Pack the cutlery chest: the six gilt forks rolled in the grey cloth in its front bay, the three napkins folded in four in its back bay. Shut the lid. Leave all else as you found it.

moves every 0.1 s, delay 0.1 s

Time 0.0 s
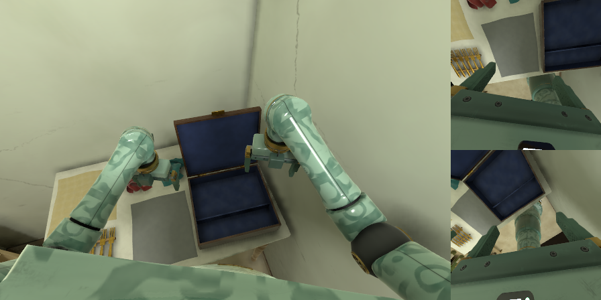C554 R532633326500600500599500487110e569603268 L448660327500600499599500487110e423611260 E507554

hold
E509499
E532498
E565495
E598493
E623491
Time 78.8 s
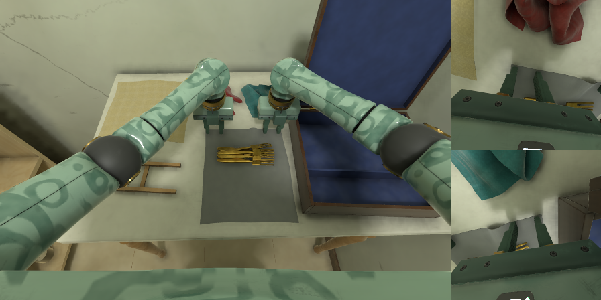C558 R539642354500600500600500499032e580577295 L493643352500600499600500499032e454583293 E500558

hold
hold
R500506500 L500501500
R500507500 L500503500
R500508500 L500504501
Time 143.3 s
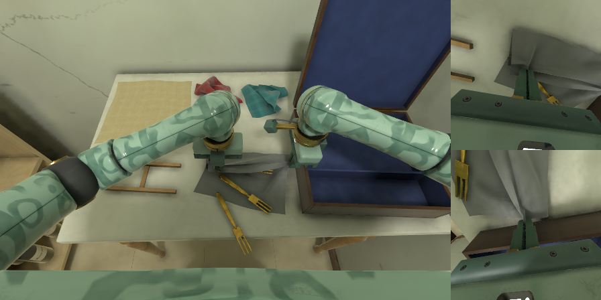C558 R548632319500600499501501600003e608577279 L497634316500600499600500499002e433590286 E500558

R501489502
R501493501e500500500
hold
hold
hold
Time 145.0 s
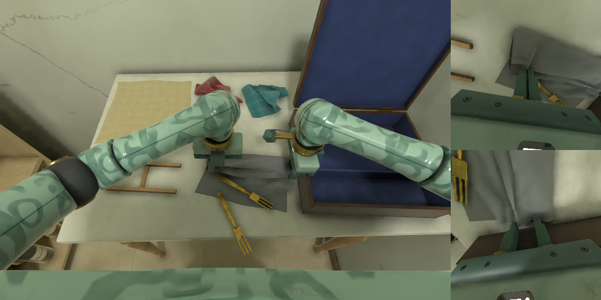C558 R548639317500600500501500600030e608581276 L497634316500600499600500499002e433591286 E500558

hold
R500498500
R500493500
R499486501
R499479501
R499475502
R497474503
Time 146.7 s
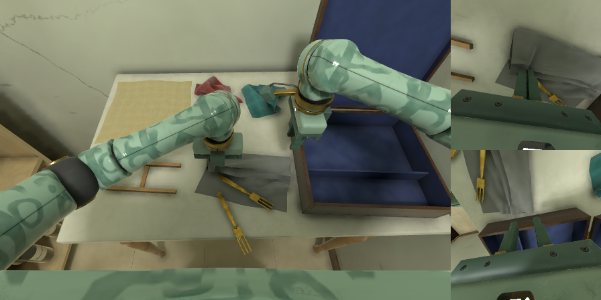C558 R544613324500600500501500600030e606566288 L497634316500600499600500499002e433591286 E500558

L500484511
L500482514
L500485514
L500487515
L500488515
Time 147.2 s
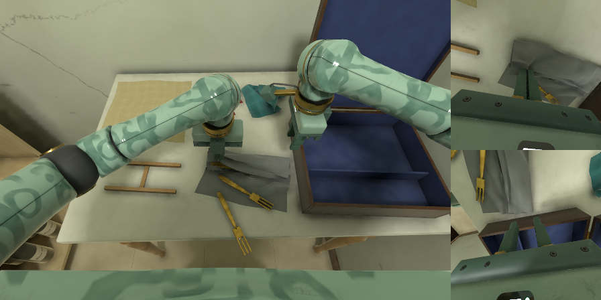C558 R544613324500600500501500600030e606567288 L497628322500600499600500499002e434586291 E500558

L500490516
L500491517
L500493517
L500494516501499500500
L500497510
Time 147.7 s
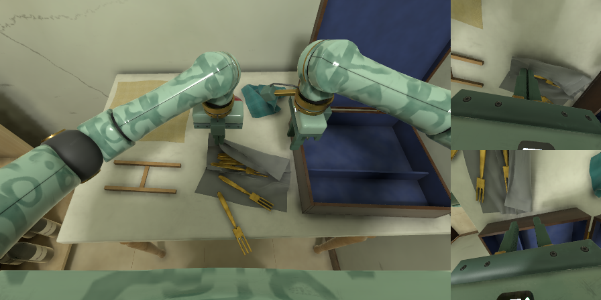C558 R544613324500600500501500600030e606567288 L497623331500600499600500499002e437581295 E500558

hold
L500499500
hold
R499500499
R496503492505500500500
R493506485511500500500e505513489
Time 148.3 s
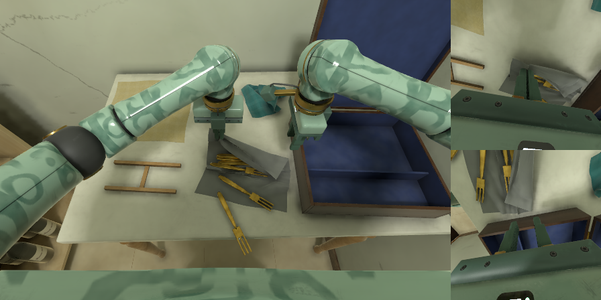C558 R544613324500600500501500600030e606567288 L497622334500600500600500500002e438580295 E500558

R493507482514500500500
R492508483514500500500
R493510485514500500500
R494510487514500500500
R494511488514500500500
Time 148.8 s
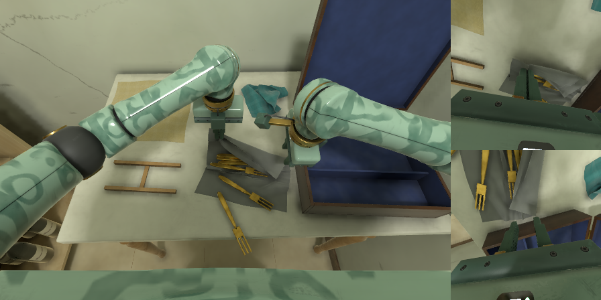C558 R540617316500597523501477597030e608574281 L498622334500600500600500500002e438580295 E500558

R495511489514500500500
R496512490514500500500
R497512492513500500500
R497515493511500500500
R498519494509500500500
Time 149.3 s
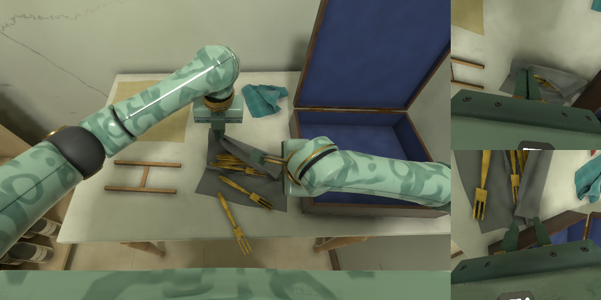C558 R537624311500588547501453588030e608582273 L497622334500600500600500500002e438580295 E500558

R498521494508500500500
R499521495508500500500
R499517497508500500500
R499512498508500500500
R499506499
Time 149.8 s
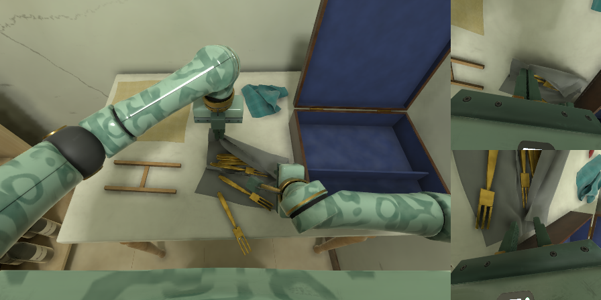C558 R537634308501580561501439580030e608588267 L497622334500600500600500500002e438580295 E500558

R500502502
R500500505
R500500506
R500500508
R500500511
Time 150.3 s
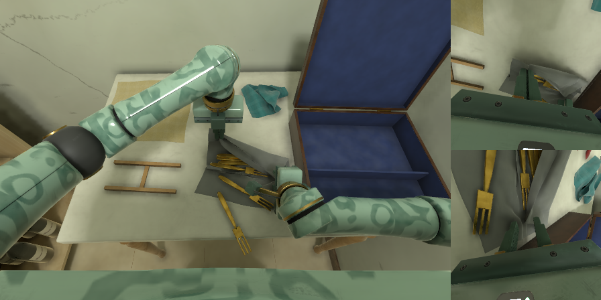C558 R536636310500577564501436577030e608589266 L497622334500600500600500500002e438580295 E500558

R500500513
R500499513
R501499509
hold
hold
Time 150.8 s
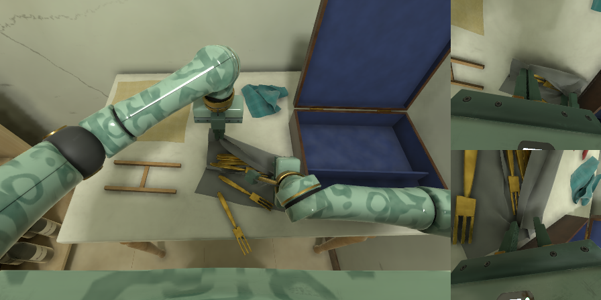C558 R537636316500577564501436577030e607587269 L498622334500600500600500500002e438580295 E500558

hold
R499500499500500500496
hold
R500501499500500500496
hold
R500501499501500499496
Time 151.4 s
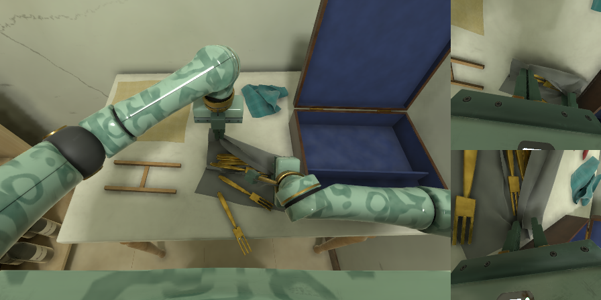C558 R536637316500577564501436577022e607588269 L498622334500600500600500500002e438580295 E500558

R500501500
R500502500500500500496
hold
R500500499500500500496
hold
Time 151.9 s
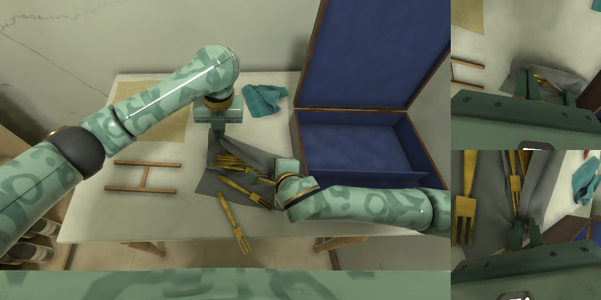C558 R537638316501577564501436577014e607588269 L497622334500600500600500500002e438580295 E500558

R500500499500500500497
hold
R500500500500500500497
hold
hold
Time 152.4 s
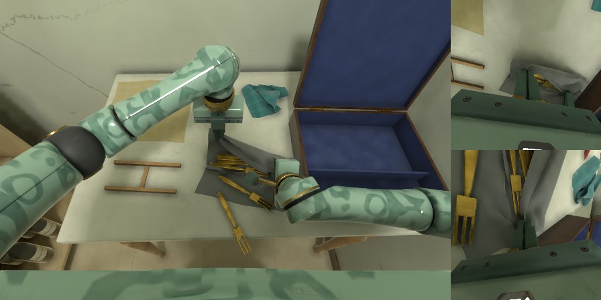C558 R537638316501577564501436577002e607588268 L497622334500600500600500500002e438580295 E500558

hold
hold
R500499500500500500505
hold
hold
hold
R500500499
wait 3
R500494501498500500500
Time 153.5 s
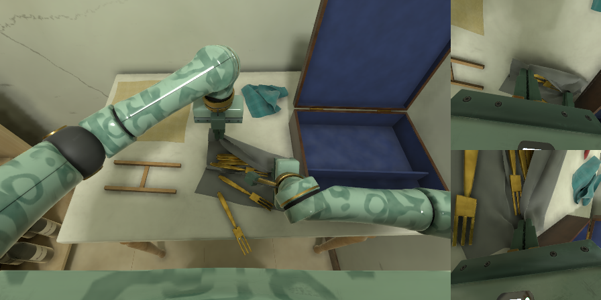C558 R537638316501577564501436577002e607588268 L497622334500600500600500500002e438580295 E500558

R501489502497500500500
R501487502496500500500
R500487502496500500500
R501487502496500500500e501492508
R501488502496500500500
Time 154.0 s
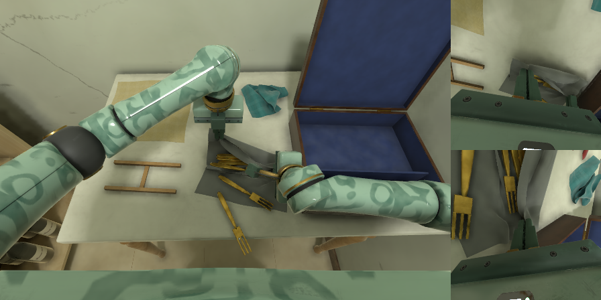C558 R537633317501580560501440580002e607586270 L497622334500600500600500500002e438580295 E500558

R500493501
hold
R500499500
hold
R501498501499500500500 L500499500
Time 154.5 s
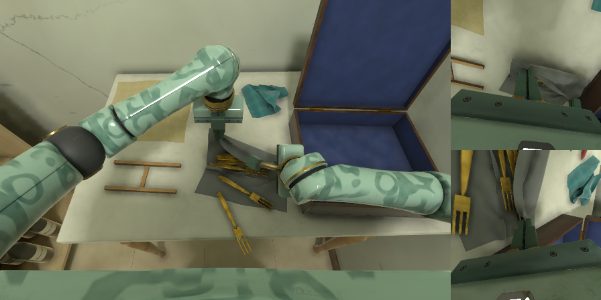C558 R537630317501582557501443582002e608584272 L497622334500600500600500500002e438580295 E500558

R503492505495500500500 L500499501
R505486510490500500500 L500500503e503502499
R506485513487500500500 L500500505e504502499
R506487515486500500500 L499501505
R506490515486500500500 L499500506
